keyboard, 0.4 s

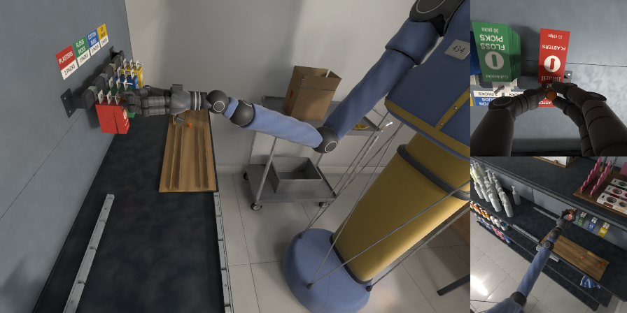R -270 318 615, -97 -2 -22, 22 1 -97, 8, tips 0 -15 175, 15 14 177, -15 17 177. Base. Camera 583, 9 63 77, 99 -14 0

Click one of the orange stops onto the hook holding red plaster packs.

> d8 f1 x8 thumb 0 2 -1 index 0 -3 -2 middle 0 -3 -1
